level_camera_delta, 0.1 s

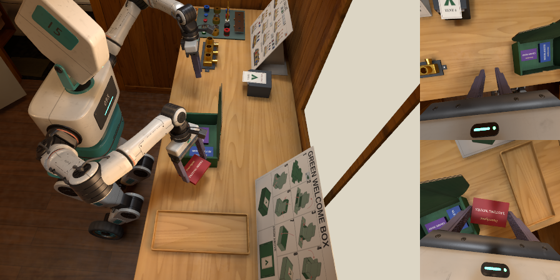R -34 912 529, 23 96 -15, -53 -1 -85, 104. L -29 846 971, 17 98 -9, -4 -9 -100, 30. Base. Camera 1029, 2 81 58, 100 -2 0

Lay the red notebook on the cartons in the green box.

R506501546501482500490 L500500500
